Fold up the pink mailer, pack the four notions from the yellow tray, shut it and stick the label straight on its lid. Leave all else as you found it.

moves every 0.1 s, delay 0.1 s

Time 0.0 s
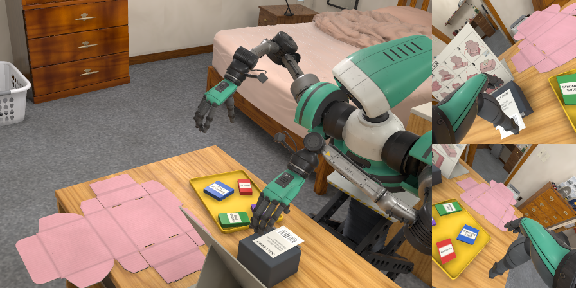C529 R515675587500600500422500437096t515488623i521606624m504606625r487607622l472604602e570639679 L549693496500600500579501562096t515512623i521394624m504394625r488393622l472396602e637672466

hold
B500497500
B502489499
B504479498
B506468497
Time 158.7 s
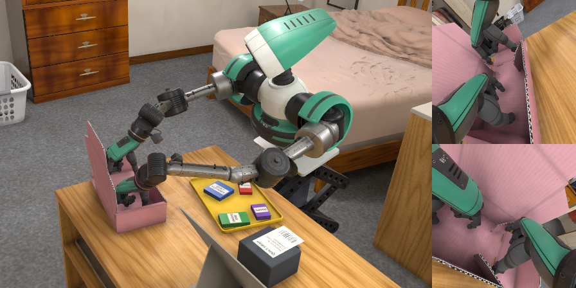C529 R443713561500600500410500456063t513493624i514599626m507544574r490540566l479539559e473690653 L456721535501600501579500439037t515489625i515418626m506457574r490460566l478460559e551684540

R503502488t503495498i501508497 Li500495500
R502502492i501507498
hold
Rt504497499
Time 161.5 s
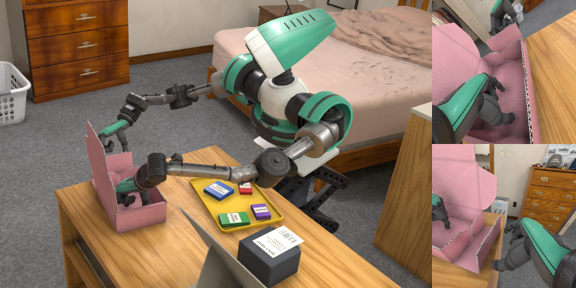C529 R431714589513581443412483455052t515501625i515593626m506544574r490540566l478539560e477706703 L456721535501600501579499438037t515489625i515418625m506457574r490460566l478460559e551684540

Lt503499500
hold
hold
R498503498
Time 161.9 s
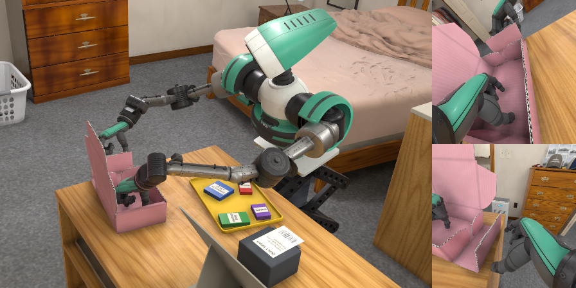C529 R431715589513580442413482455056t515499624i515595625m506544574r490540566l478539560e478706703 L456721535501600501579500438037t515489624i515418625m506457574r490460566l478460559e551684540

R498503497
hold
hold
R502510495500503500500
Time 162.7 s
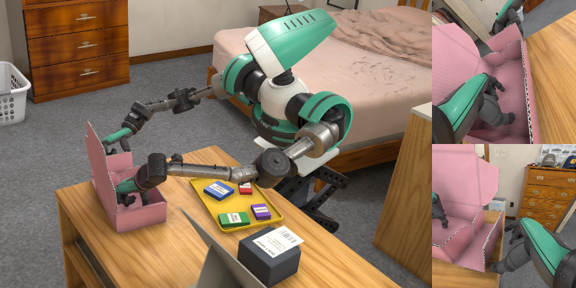C529 R433719586507580441409480463058t516497624i515597625m506544574r490540566l478539560e479709702 L456721535501600501579500438037t515489624i515417625m506457574r490460566l478460559e551684540

R504501490499509505500 Lt504499500
R504498490500504507500 Li500497500
R504495489501499509500
R503492489502497511500t507501501 Lt504498501
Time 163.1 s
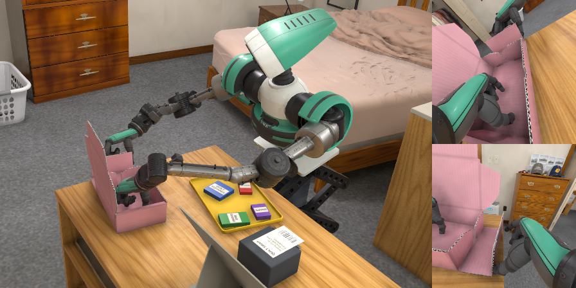C529 R434717584496580440408473470059t508496623i515597625m506544574r490540566l478539560e480712699 L456721535501600501579500438037t515490624i515418625m506457574r490460566l478460559e551684540

R503490488502496511500t510501502 Lt504497501
R504490487502494510500t512502502e495493496
R505490486503492510500t514503502e494492496 Lt504497501
R505490485503491510500t517504502 Lt504496501
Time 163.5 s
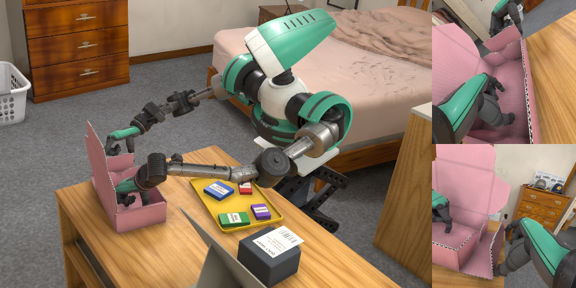C529 R435712582488581443416461462062t506493623i515597625m506544574r490540566l478539560e479711698 L456721535501600501579500438037t515489624i515418625m506457574r490460566l478460559e551684540

R505492485502491509500t518506502
R503496488501494505500t520507503 Li500497501
Rt521509503 Lt505496501
Rt521510503
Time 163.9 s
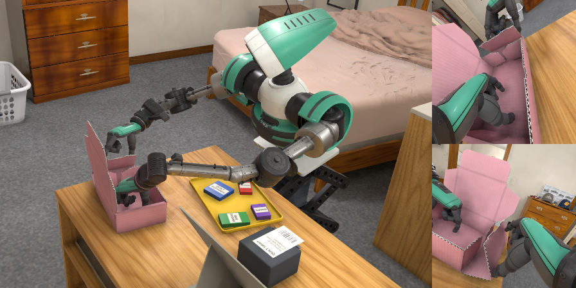C529 R437708579486583445426454451064t508491623i515597625m506544574r490540566l478539560e476707697 L456721535501600501579500438037t514489625i515418625m506457574r490460566l478460559e551684540

Rt522511502 Lt505496500
Rt522512502
Rt522513501
Rt522513501 Li501496500
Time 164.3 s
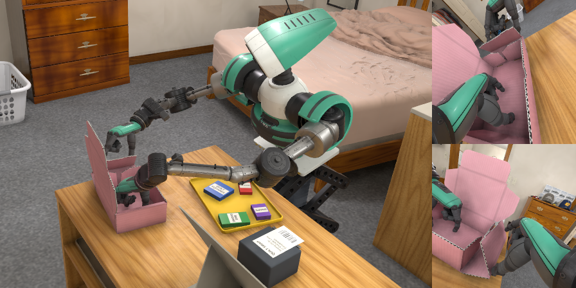C529 R437707580486583446426455450062t512493624i515597625m506544574r490540566l478539560e476707697 L456721535501600501579500438037t514489624i515418626m506457574r490460566l478460559e551684540

hold
Rt520512501 Lt506496500
hold
Rt506503500
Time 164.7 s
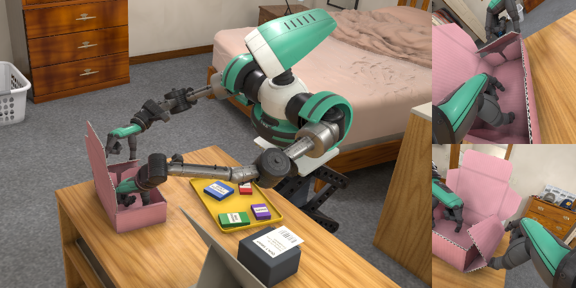C529 R437709578486582445426455451052t530504625i515597625m506544574r490540566l478539560e476707696 L456721534501600501579500438036t515488624i516416625m506457574r490460566l478460559e551684540

Rt502500500
Rt499498500 Lt504498501i499499500
Rt496497500
Rt494496500 Li499499500
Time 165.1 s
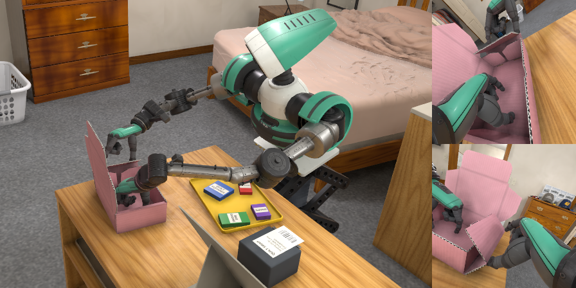C529 R437708578485582444425454452053t530503625i515597625m506544574r490540566l478539560e476708696 L456721535501600501579500438036t515488624i515417625m506457574r490460566l478460559e551684540

Rt494495500
R498502499500500500500t493496500
Rt495496499
Rt495498499 Li500499501
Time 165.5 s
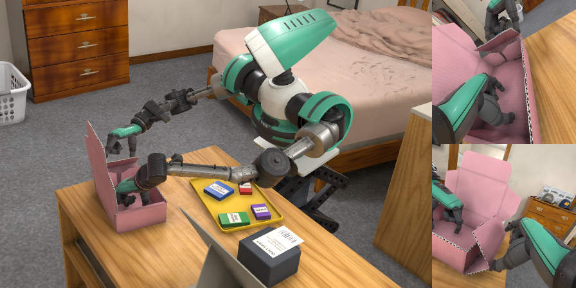C529 R437708578485582444426454452058t520497625i515597625m506544574r490540566l478539560e477708696 L456721535501600501579500438037t515489624i515417625m506457574r490460566l478460559e551684540

Rt496498499
R498503498
hold
Li500499500
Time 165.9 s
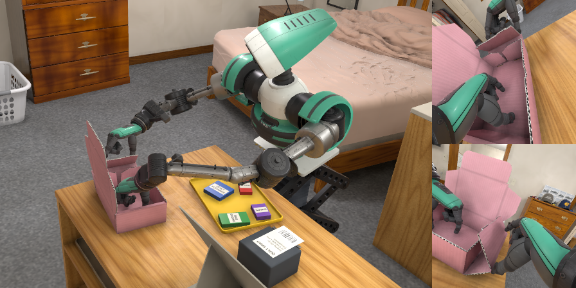C529 R437708578485582444426453452060t514495624i515597625m506544574r490540566l478539560e477708696 L456721535500600501579500438037t515489624i515418626m506457574r490460566l478460559e551684540

Rt500501500 Lt504496500
R498502498t501504501i500498500
R501499494502495503500t501505501i500496501l501500499
R504496490504490506500t501513502i500488502m500500498r500500498l501500498 Li500499500
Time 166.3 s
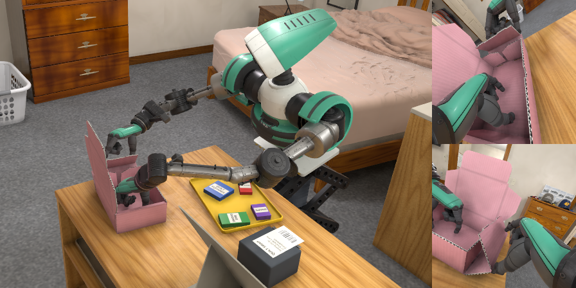C529 R437708578485582444426453452059t514496624i515596625m506544574r490540566l478539560e477708696 L456721535501600501579500438037t515489624i515418626m506457574r490460566l478460559e551684540

R505494488505487508500t502521501i501481501m500500497r500500497l501500497
R505494487505486508500t502522500i501481500m500500497r500500497
R506497487505485508500t502523498i501481498m500500497r500500497l501500497
R507499487505484508500t501499499i499505499m500500503r500500502l500500502
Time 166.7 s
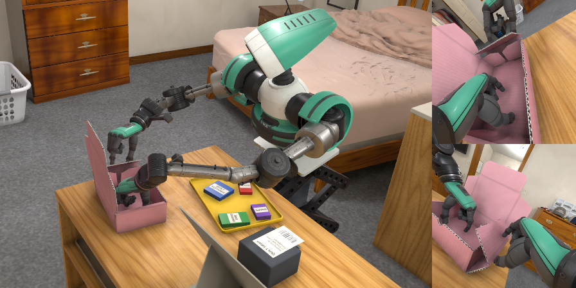C529 R440706573486584448442450436029t514515625i516575627m506544571r490540563l479539557e474704695 L456721535501600501579500438037t515489624i515417625m506457574r490460566l478460559e551684540

R507500487504484508500t501486499i499516499m500500502r500500502l500500502 Lt503496501
R507500487504484507500t501495500i499503500m500500502l500500503
R505502489504484505500t503497499i500500499m500500501r500500502
R503503490504485503500t503497499i500501499
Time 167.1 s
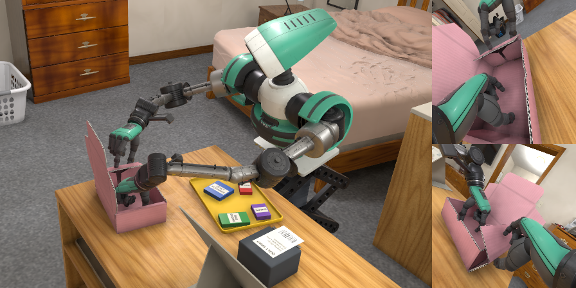C529 R444705569488586450464449421037t513510624i515580626m506544573r490540565l479539559e472700693 L456721535501600501579500438037t515489624i515418625m506457574r490460566l478460559e551684540

R502504491504486503500i500506500m500500501r500500501
R502505492504486503500t503496500i500506500
R501504492504486502500
R501505492504486502500t502501501i500501500e497494489
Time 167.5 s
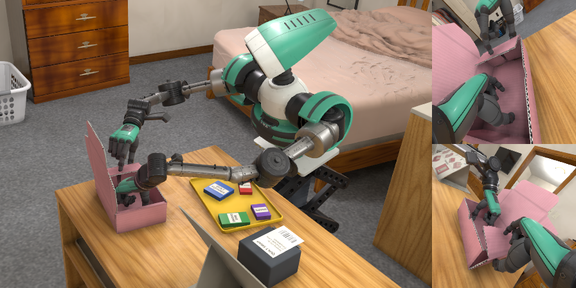C529 R446706566494588453484453413044t515505624i515585625m506544574r490540566l479539560e470696690 L456721535501600501579500438037t515489624i515418625m506457574r490460566l478460559e551684540

R501504493502491502500 Lt504495500
Rt500509501i501494500r500500499l500500499
Rt500516500i501488500m500500497r500500497l500500498
R498502498501500499500t501523498i502481498l500500497
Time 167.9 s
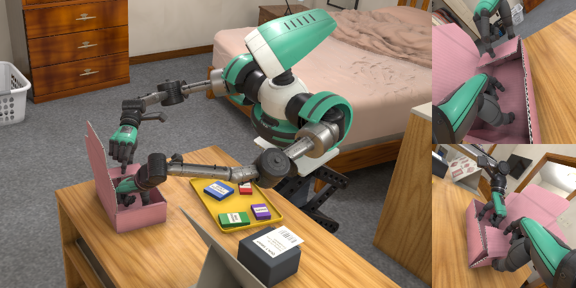C529 R447706565496589455494455411042t515506624i515582625m506544574r490540566l479539559e469694686 L456721535501600501579500438037t515488624i515417625m506457574r490460566l478460559e551684540

Rt501518498i501487498m500500497r500500497 Li499500500
Rt500514498i500491498m500500497r500500497l501501497
Rt500492501i498514502m500500503r500500502l500500502
Rt500486501i498522502m500500502r500500502l500499504 Li500500499
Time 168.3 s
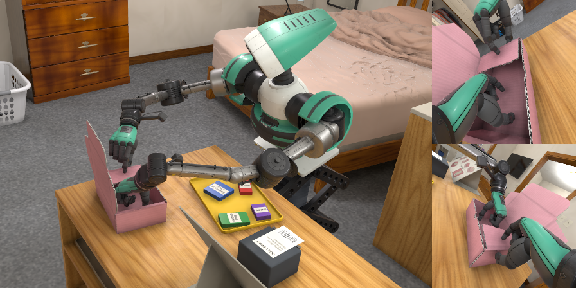C529 R446706565497590456494456411020t514520624i516567624m506544570r490540562l479540556e469694686 L456721535501600501579500438037t515489624i515418625m506457574r490460566l478460559e551684540

Rt501485501i499517501m500500502 Li501500500
Rt501490500i500505500m500500502r500500502
Rt502495499 Li500501501
Ri501498499
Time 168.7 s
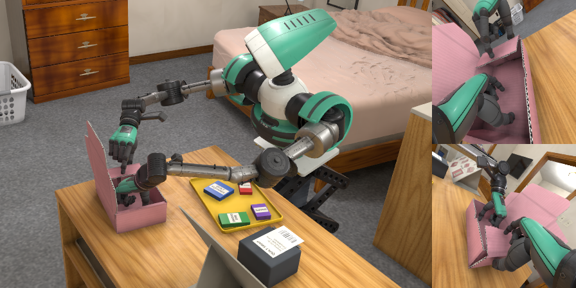C529 R447706565497590456494456411046t514504625i515586626m506543573r490540565l479539560e469694686 L456721535501600501579499438037t515489624i515417625m506457574r490460566l478460559e551684540

Rt502501500
Rt501503500
Rt501504500i500499500
R498505497505497500500t501505501
R497507496512494500500t501506501
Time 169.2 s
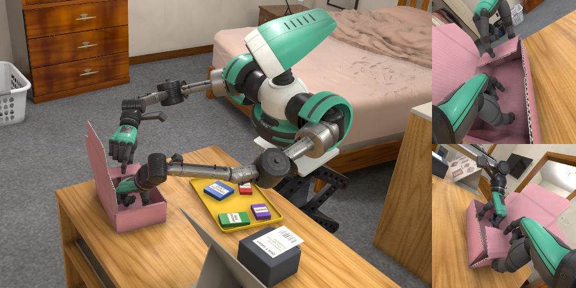C529 R447706565497590456494456411046t515504624i515585625m506543574r490540566l479539560e469694686 L456721535501600501579500438037t515489624i515418625m506457574r490460566l478460559e551684540

R497508495517494499500t500506501i500500501
R496509496519496500500t500505500 Lt504494501
R496511498518498502500
R495514499517499505500
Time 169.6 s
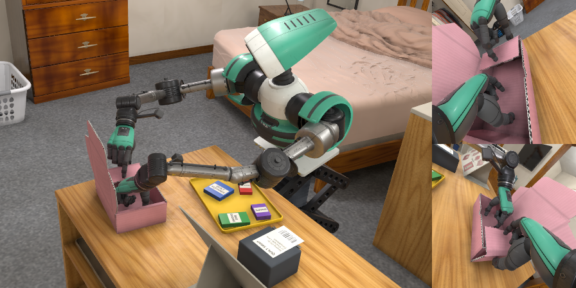C529 R446708565500596474501474404041t516509625i515585625m506543574r490540566l479539560e468690678 L456721535501600501579500438037t515489624i515417625m506457574r490460566l478460559e551684540

R495515501514500510500t500499500i500498500 Li501502500
R495515503511500514500t499500500
R496515502511499515500t499503500i499495500
R496513500514499514500i499499500
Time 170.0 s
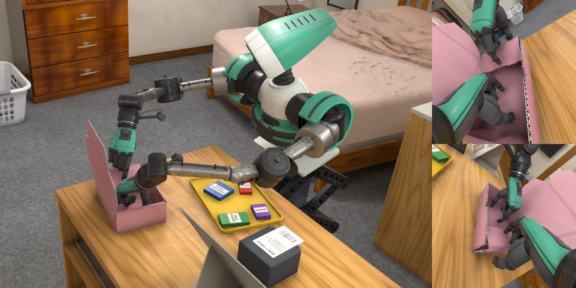C529 R446711566488599491504491400041t516510625i516588625m506543574r490540566l479539560e467685673 L456721535501600501579499438036t515488625i515417625m506457574r490460566l478460559e551684540

R497511497516498512500t500503500
R497509497516498512500t500500499i500497500e502483479 Lt504495500
R497510497515497511500t500505499i500491500m500500499r500501499l500501498e503485479
R497511497515497511500m500500499r500501498 Lt504496500i501503501
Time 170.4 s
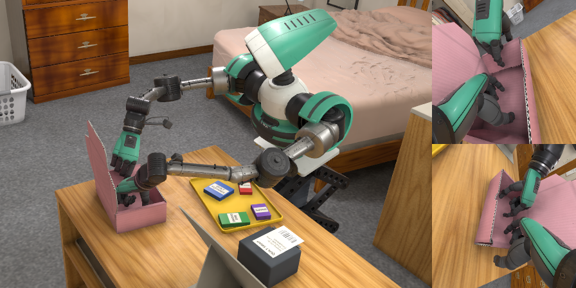C529 R445714566470595509507512401037t515514624i515587625m506543573r490540566l479539560e467680666 L456721535501600501579499438036t515488625i515417625m506457574r490460566l478460559e551683540

R496512496515495511500t501506500i501492500m500500498r500500497l501500498
R496513496515495510500t501506500i501493500r500500498l501500498
R496510497510496507500t500506500i500493500
Rt500505500i500494500 Li500503500
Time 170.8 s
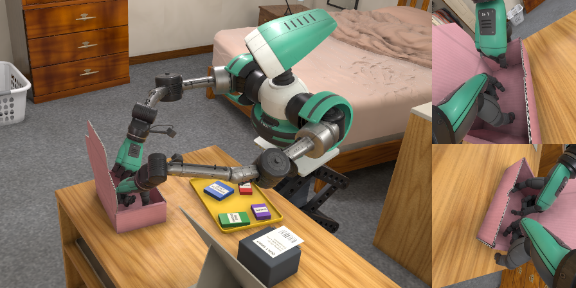C529 R444717566456586526510534406027t516520624i515579625m506544571r490540563l479539557e469677658 L456721535501600501579500438036t515489624i515418626m506457574r490460566l478460559e551684540

Lt503496500i500503500
hold
Ri501494500
R496505500501501500500t500501500
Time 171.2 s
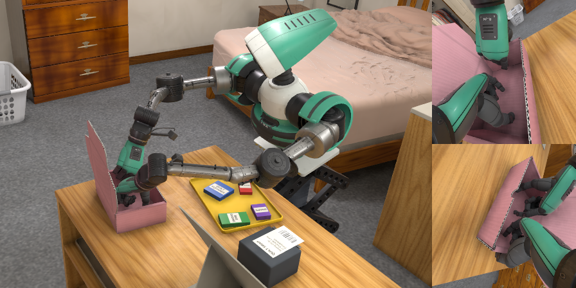C529 R444717566453584528511537408022t515523624i515578625m506543570r490540563l479539557e470676656 L456721535500600501579500438037t515489624i515418626m506457574r490460566l478460559e551684540

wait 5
Li500503500
Lt503495501
hold
Lt504495501
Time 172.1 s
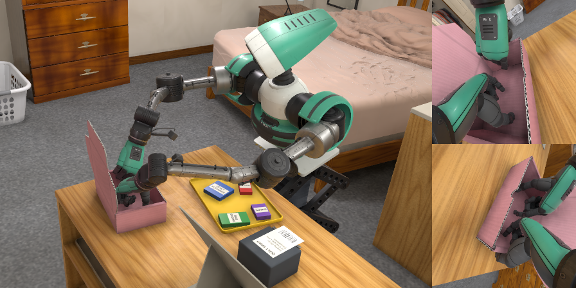C529 R444717566452583528510537408023t515523624i515578625m506543570r490540563l479539557e470676656 L456721535501600501579500438037t515489624i515418626m506457574r490460566l478460559e551684540

hold
hold
hold
Li501503499
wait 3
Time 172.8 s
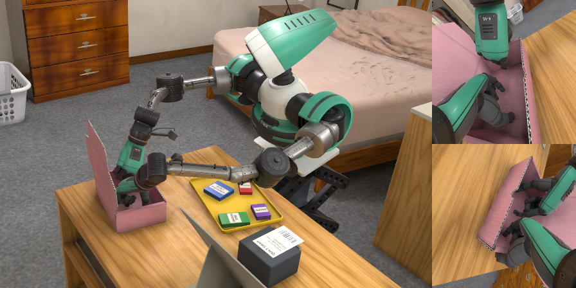C529 R444717566452583528510537408023t515523624i515578625m506543570r490540563l479539557e470676656 L456721535502600500579499438036t515488625i515419625m506457574r490460566l478460559e551683540

R498502498500500500500 Li501502501
hold
R497503499i500495499 Li500502501
Rt501502499 Li500501501
R498502498500500500500
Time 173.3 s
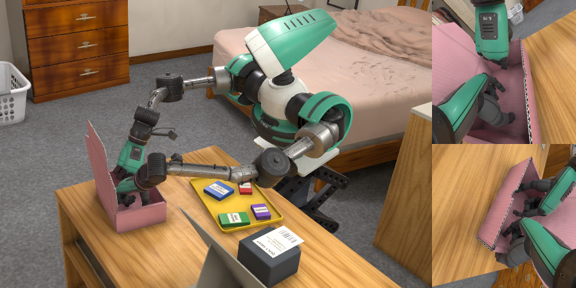C529 R444717565452583527511536407022t515523624i515577625m506543570r490540563l479539557e470676656 L456721535501600501579500438036t515489625i515419625m506457574r490460566l478460559e551684540

Li500500501
Rt500504500i500492500
Rt500505500 Lt504495500i500499500
Rt500506499i501491499m500500499r500500499
Rt501503499i501496499 Li500498500
Rt500499500i500501500m500500501r500500501
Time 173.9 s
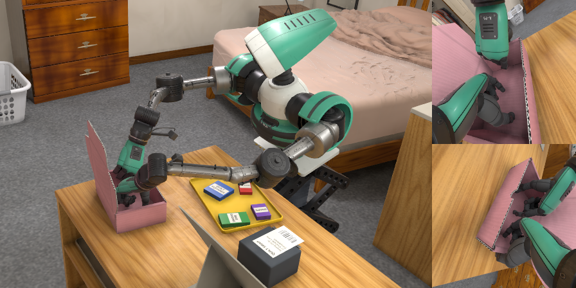C529 R444716565452584526511535407020t516525624i515576626m506543570r490540563l479539557e470676657 L456721535501600501579500438035t515488624i515419626m506457574r490460566l478460559e551684540

Rt500498500i500502500m500500501r500500501
Rt500497500i500502500 Li499498500
Ri500502500
hold
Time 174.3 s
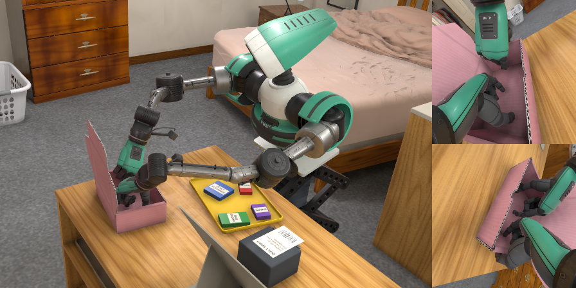C529 R444716565452584526511536407024t516522623i515578625m506543571r491540563l479539557e470676656 L456721535501600501579500438035t515488624i515419625m506457574r490460566l478460559e551684540

Rt500498501m500500503r500500502l500500502 Lt504496500
Rt499502501m500500504r499500503l500500503 Li500498500
Lt504497500
Rt500499500 Li500497500
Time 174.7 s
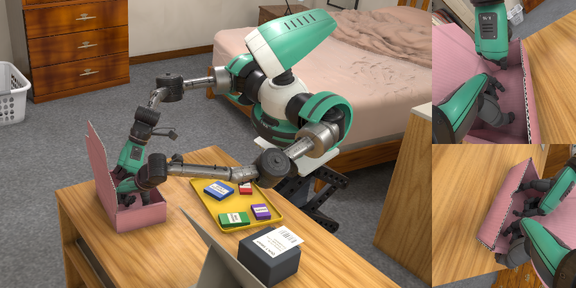C529 R444716565452583527511536407025t515521624i515579625m506543574r490540565l479539559e470676656 L456721535501600501579500438036t515488624i515419625m506457574r490460566l478460559e551684540

Rt501506499i501491499m500500499r500500499l500500499 Li499497500
Rt501508499i501490499m500500497r500500497l500500498
Rl500500497
R498503499t500508499i500491499m500500497r500500497
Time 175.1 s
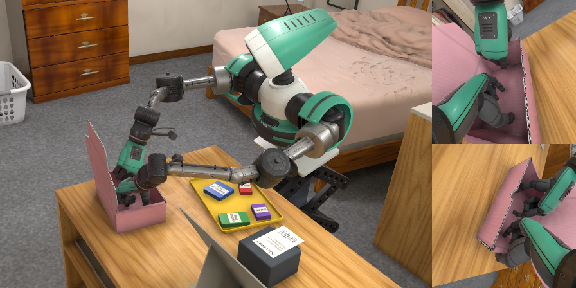C529 R444716565452583527511536407020t515524624i515576625m506543572r490540564l479539558e470676656 L456721535501600501579500438036t515488624i515418625m506457574r490460566l478460559e551684540

Rt501509499i501489499m500500497r500501498
Rt501510498i501488498l501501499
Rt501510498i501487498m500500498r500501499 Li500496501
Rt501510498i501485498r500500499l500501499
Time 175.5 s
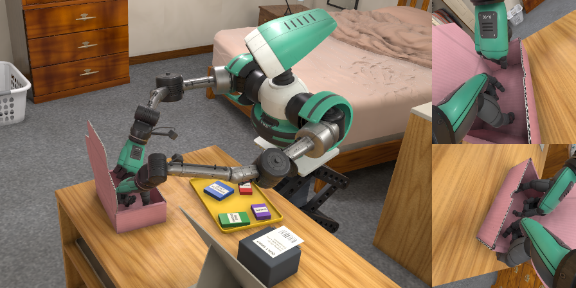C529 R444716565452584526511535407017t515527623i515575625m506544569r490541562l479540556e470676657 L456721535501600501578500438036t515488624i515418625m506457574r490460566l478460559e551684540

Rt501510498i502484497m500500499l500500499 Lt503497501
Rt501511498i502484497m500500499r500500498l500500499
Rt501512497i502483496l500500499
Ri502482496m500501499
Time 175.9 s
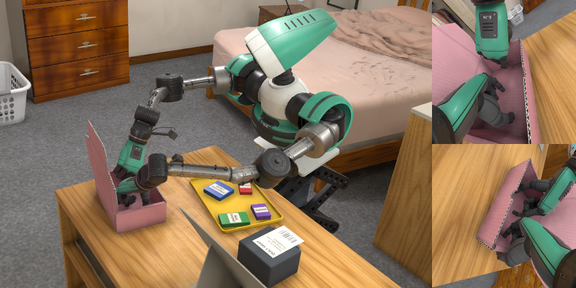C529 R444716565452584525511535407015t515529623i515574625m506544568r490541560l478540555e470676657 L456721535501600501579500438035t515488624i515419626m506457574r490460566l478460559e551684540

Rt502513496i503480495m500501499r500501499l500500499 Li499495500
hold
Rt502513496i503478494m500500499r500501499l501500499
hold
R497505500501500499500t501506499i501489498
R495506502499500499500t500499500i500501500m500500501l499500500
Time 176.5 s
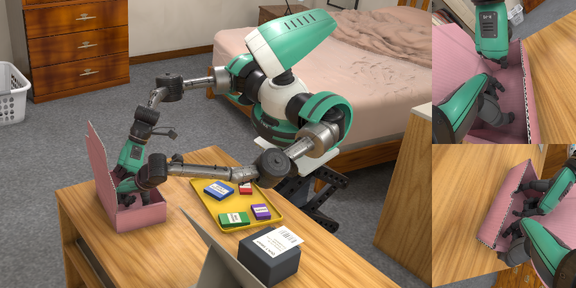C529 R444716565452584525512534407013t516531622i515574625m506544566r490542559l479541553e470677657 L456721535501600501579500438035t515488624i515419626m506457574r490460566l478460559e551684540

R494507504497499498500 Li499494500
R493507504496497498500t500498500i500501500 Lt503498501
R493507503495496498500r500500501
R493507503494497498500t500496501i500501500m500499503r500499503l501499503 Lt503499501
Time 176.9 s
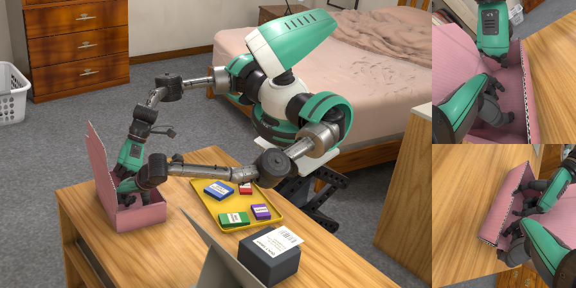C529 R444717566453586519515529405016t516530622i515577625m506545567r490542559l478540553e468678661 L456721535501600501579500438035t515487624i515418626m506457574r490460566l478460559e551684540

R493506503496498499500t500498502m500498508r500498507l501499506
R493506503498499499500m500498508 Lt503500500
Rr500499504 Lt503501500
Rt500502501 Li500496499
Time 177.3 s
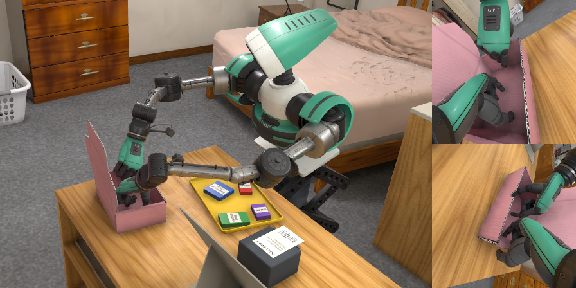C529 R444717566453588511519523405020t515527624i515578625m506544569r490540565l478539558e468680665 L457721535501600501579500438034t514486625i515417626m506457574r490460566l478460559e551684540

Rt500503500 Lt504502501
R492508503t500503500 Lt503502501
Rt500504500 Li500498500
Li500499500
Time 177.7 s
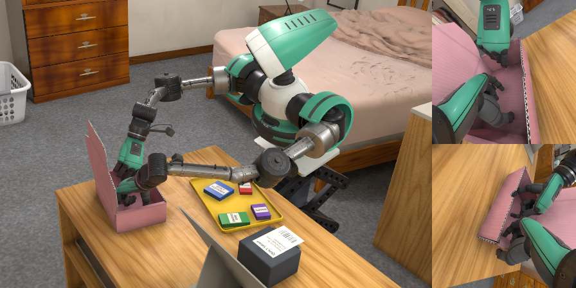C529 R444717566453588511520522405017t515529624i515578625m506545570r490540566l478539559e468680665 L456721535501600501579499438037t515487624i515415625m506457574r490460566l478460559e551683540

Li500500501
Rt499503500 Lt503502501
Rt499503500 Li500501501
Rt500503500 Li500501500
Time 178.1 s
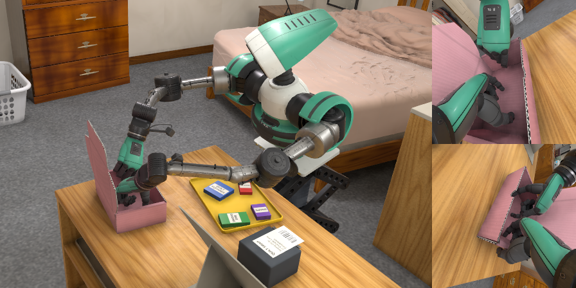C529 R444717566453588511520522405014t515532624i515578625m506545570r490540566l478539559e468680665 L456721535501600501579500438037t515488624i515415625m506457574r490460566l478460559e551684540

Rt500502499i500496500
Rt501512495i501486498m500498501r500501498l501500498 Li500501500
Rt503522491i503476495m500499499r500500497 Li500502500
Rt504528488i504472492m500500498r500500497l501500497
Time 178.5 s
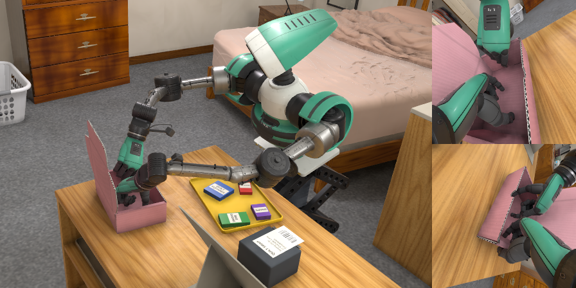C529 R444717566453588511520522405010t515535624i515574625m506545570r490540565l479539558e468680665 L456721535501600501579499438037t514488624i515416625m506457574r490460566l478460559e551683540

Rm500500498r500500497 Li501503500
Rt503528488i503473492m500500498r500500497l500500498
Rm500500498r500500497l500500498
Rr500500497l500501498
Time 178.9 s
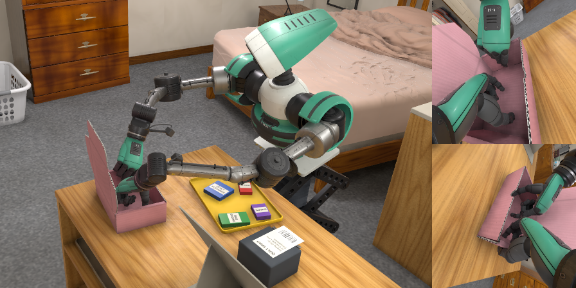C529 R444717566453588510520522404009t515536623i515573625m506548568r490540561l479540555e467680665 L456721535501600501579499438037t515489624i515416625m506457574r490460566l478460559e551683540

Rl500501498
Rt504527488r500501497l500501498 Li501504501
hold
hold
Rm500499498r499501499l500501499 Lt504500500
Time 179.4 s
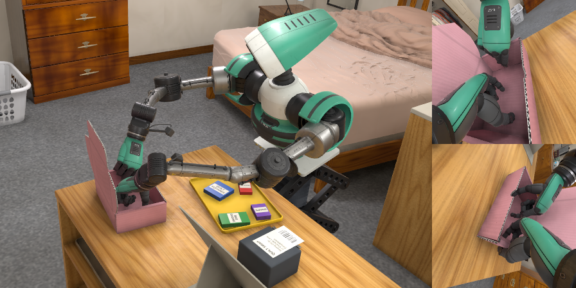C529 R444717566454588510520522404009t515536623i515573625m506548568r490541557l479541552e467680665 L456721535501600501579500438037t515489625i515417626m506457574r490460566l478460559e551684540

Li501504500
hold
Rr500502499l500500499 Lt503499500
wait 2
R493507502502501500500 Lt503498501i500505500
R493506502503501500500
R493505502504501501500
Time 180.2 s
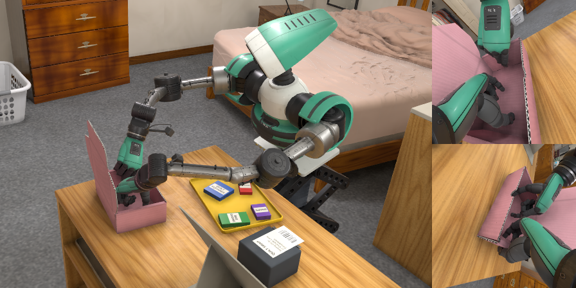C529 R444717566454588511520522405009t515537623i515573625m506549567r490543556l478542551e468680665 L456721535500600501579501438038t515489624i515417625m506457574r490460566l478460559e551684540

R493505502504501501500 Li501506500
R493504502504502501500 Lt504497501
hold
R493503502504501500500
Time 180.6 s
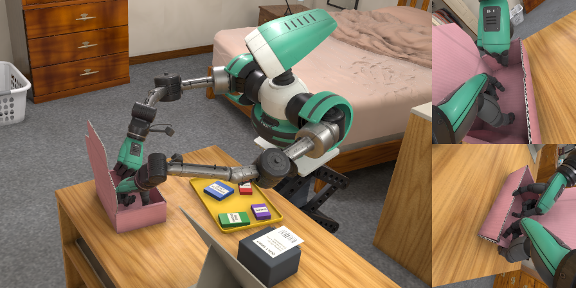C529 R444717566453587514520526405008t515538623i515573625m506549566r490543556l478542551e468679664 L456721535501600501579500438038t515489624i515417625m506457574r490460566l478460559e551684540

R493503502504501500500
R493502502504501501500 Li501506500
R493501501504502501500
Rt502524489i504472491m500498499 Lt504496500
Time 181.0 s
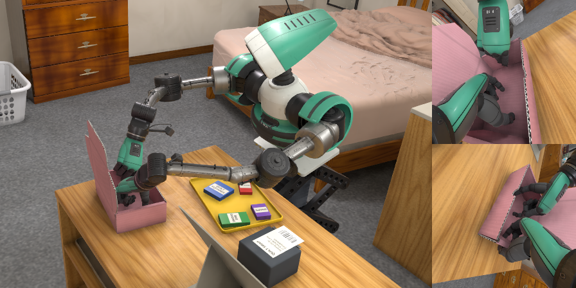C529 R443717567452586516520529406007t516539623i515572625m506549566r490543556l478542551e468679663 L456721535501600501579500438037t515489624i515417625m506457574r490460566l478460559e551684540

hold
R495501501501501500500 Li501507499
R495501501i504477492
Lt503495501
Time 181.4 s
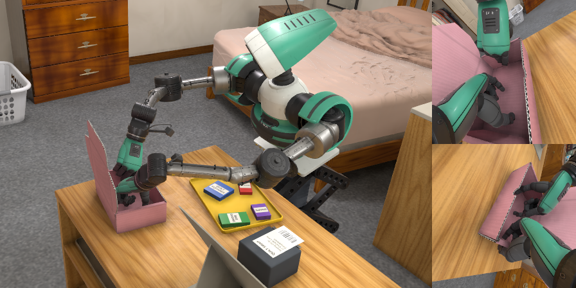C529 R443717567452586518519531407004t516540623i515568624m506549565r490543556l478542551e468678662 L456721535501600501579500438037t515489624i515418625m506457574r490460566l478460559e551684540

Li500505500
hold
Li500504501
Li500503501
hold
Li500502500
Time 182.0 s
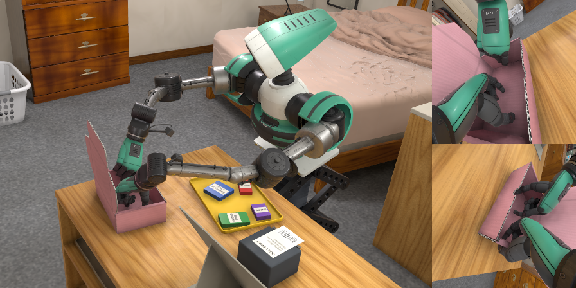C529 R443717567452586519519531407003t516540623i515568624m506549565r490543556l478542551e468678662 L456721535501600501579500438035t515489625i515420625m506457574r490460566l478460559e551684540

hold
R495500500 Li500501500
R495499500501501500500
Rt500522489i504478493
R495498500 Li500500501
hold
